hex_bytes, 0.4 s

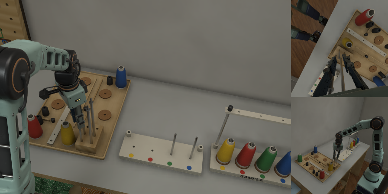R -188 856 697, 5 100 3, -58 1 81, 26. Base. Camera 1028, 4 72 69, 100 -6 0

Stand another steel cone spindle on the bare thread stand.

8087FF8B4800800800D06800800800
